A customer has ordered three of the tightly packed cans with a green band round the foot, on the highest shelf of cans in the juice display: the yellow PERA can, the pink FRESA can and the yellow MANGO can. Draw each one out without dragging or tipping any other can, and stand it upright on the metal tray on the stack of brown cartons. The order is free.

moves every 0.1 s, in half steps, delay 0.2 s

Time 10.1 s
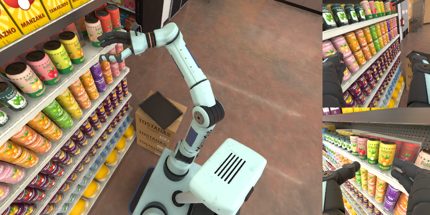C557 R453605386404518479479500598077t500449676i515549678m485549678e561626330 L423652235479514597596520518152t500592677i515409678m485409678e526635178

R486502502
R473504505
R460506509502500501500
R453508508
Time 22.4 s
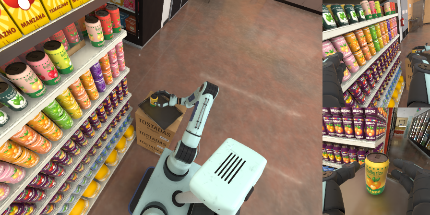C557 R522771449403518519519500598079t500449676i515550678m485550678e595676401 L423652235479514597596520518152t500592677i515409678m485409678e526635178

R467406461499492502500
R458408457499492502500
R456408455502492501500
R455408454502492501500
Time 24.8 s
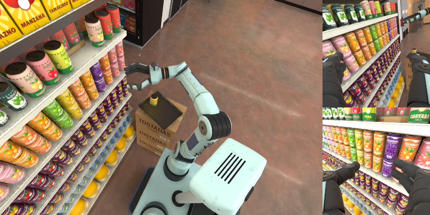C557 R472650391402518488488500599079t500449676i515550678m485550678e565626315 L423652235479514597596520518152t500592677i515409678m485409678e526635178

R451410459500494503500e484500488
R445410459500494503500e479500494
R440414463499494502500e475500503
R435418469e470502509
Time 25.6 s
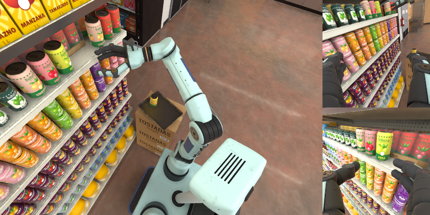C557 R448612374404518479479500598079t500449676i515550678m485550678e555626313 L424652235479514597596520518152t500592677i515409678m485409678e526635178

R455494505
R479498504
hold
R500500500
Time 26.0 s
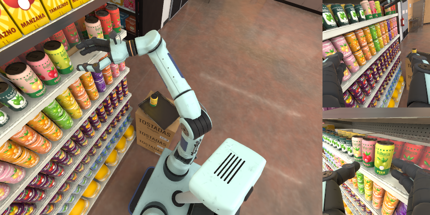C557 R434607373404518479479500598079t500449676i515550678m485550678e546627318 L423652235479514597596520518152t500592677i515409678m485409678e526635178

hold
R496502502
R481502505
R464500507
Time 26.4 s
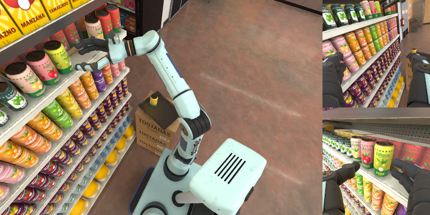C557 R433607373404517479479500598079t500449676i515550678m485550678e546627318 L423652235479514597596520518152t500592677i515409678m485409678e526635178

R450500509
R444500507
R451500504500502500500
R460500502
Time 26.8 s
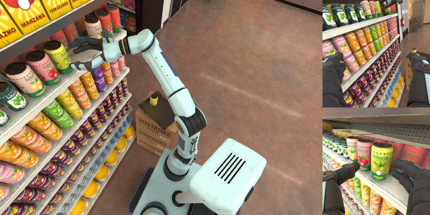C557 R426607374404517479479500598079t500449676i515550678m485550678e541628321 L423652235479514597596520518152t500592677i515409678m485409678e526635178

R469498501
R473500502
R483500502
hold
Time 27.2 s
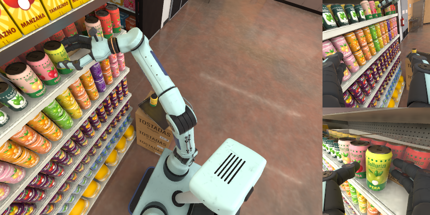C557 R417607374404518480480500598079t500449676i515550678m485550678e533630323 L423652235479514597596520518152t500592677i515409678m485409678e526635178

hold
hold
hold
hold
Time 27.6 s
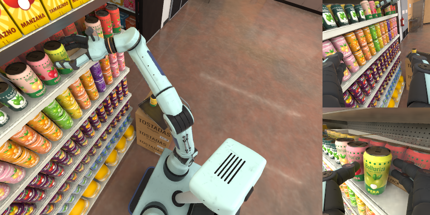C557 R415607374404517480480500598079t500449676i515550678m485550678e532631324 L423652235479514597596520518152t500592677i515409678m485409678e526635178

Rt500504500i500496500m500496500
Rt500505500i500495500m500495500
Rt500505500i500495500m500495500
Rt500505500i500495500m500495500
Rt500505500i500495500m500495500
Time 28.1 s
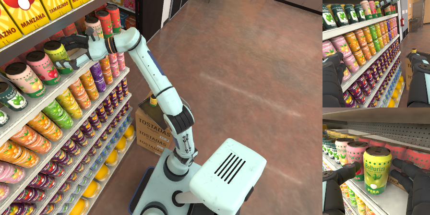C557 R415607374404517480480500598072t500452676i515546678m485546678e532631324 L423652235479514597596520518152t500592677i515409678m485409678e526635178

Rt500505500i500495500m500495500
Rt500505500i500500501m500495500
Rt500504500i500501500m500501500
Rt500505499i500495499m500496499
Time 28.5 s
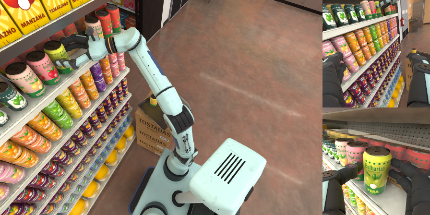C557 R415607375404517480480500598063t500457676i515542678m485542678e532631324 L423652235479514597596520518152t500592677i515409678m485409678e526635178

Rt500516496i500486497m500486497
Rt500527492i500477495m500476495
Rt500529491i500476494m500475494
R502494501t500531490i500476494m500475494
R502484501t500531491
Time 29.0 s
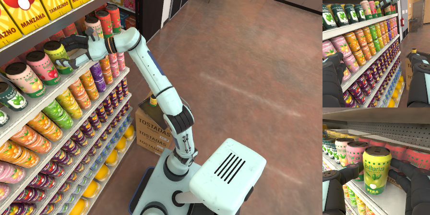C557 R415607374404517480480500598057t500460676i515540678m485540678e532631324 L423652235479514597596520518152t500592677i515409678m485409678e526635178

R514478496t500530491
R531482489e520492488
R553486481e529490470
R571492475e537490453
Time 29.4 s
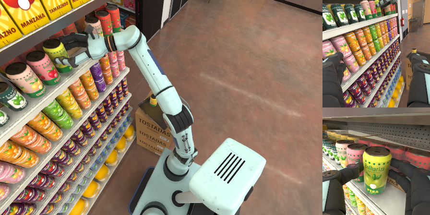C557 R416605374404518480480500598057t500461676i515540678m485540678e532631324 L423652235479514597596520518152t500592677i515409678m485409678e526635178

R579498471e539490444
R585500470e545492446
R587508477e553492453
R589528491501502498500e556494458
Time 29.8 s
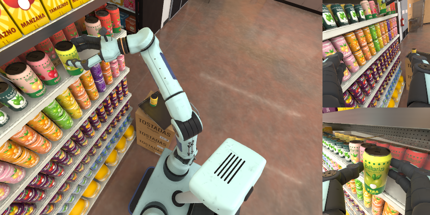C557 R430603370403517481480500598057t500461676i515540678m485540678e540628315 L423652235479514597596520518152t500592677i515409678m485409678e526635178

R585548511501504498500e552498467
R576564530498504499500e542500479
R565574541498506499500e533498490
R561580546501506498500e531498496
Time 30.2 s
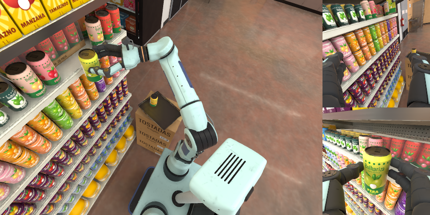C557 R451611369403517483483499599057t500461676i515540678m485540678e553628304 L424652235479514597596520518152t500592677i515409678m485409678e526635178

R561580546501506498500e527498501
R562578544500506497500e523498506
R561578546500508497500e523498510
R561578546500508500500e522498515
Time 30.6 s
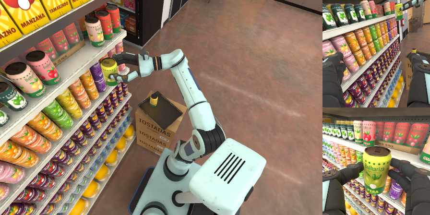C557 R464628379402517488488500599057t500461676i515540678m485540678e559627304 L423652235479514597596520518152t500592677i515409678m485409678e526635178

R561578546500506500500e521496522
R561578546500506497500
R561578546500508497500
R561578543500508500500
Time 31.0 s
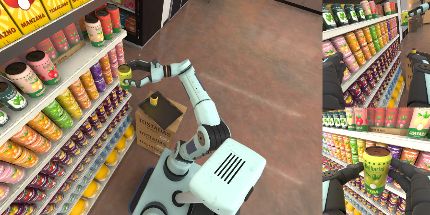C557 R476643388402517493493500600057t500461676i515540678m485540678e563627307 L423652235479514597596520518152t500592677i515409678m485409678e526635178

R561576543500508500500e515498540
R561578546498508499500e511498544
R560578547498508499500e516500551
R561576546501508498500e518502555
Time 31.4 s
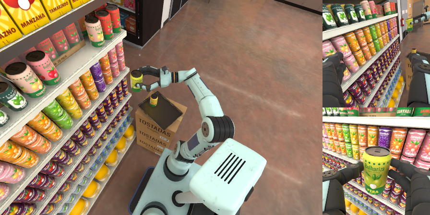C557 R489660398401517499499500600057t500461676i515540678m485540678e567626314 L423652235479514597596520518152t500592677i515409678m485409678e526635178

R562576544501508498500e517502559
R561578546500508500500e518506565
R559578544498508499500e518510570
R561578546498508499500e518512570
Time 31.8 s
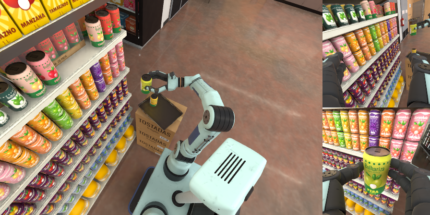C557 R502677409402517505505499600057t500461676i515540678m485540678e571626326 L423652235479514597596520518152t500592677i515409678m485409678e526635178

R561576546500508500500
R559578544501508498500
R558580543501506498500
R555582541500506500500
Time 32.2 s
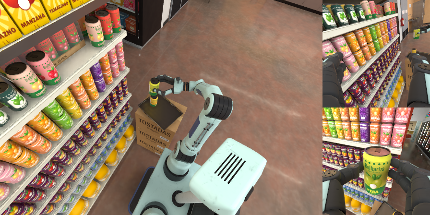C557 R515695419402517510510500599057t500461676i515540678m485540678e575629342 L423652235479514597596520518152t500592677i515409678m485409678e526635178

R548586536500506500500
R542590531498506499500
R536592526498506499500
R529594521500506500500e533550572
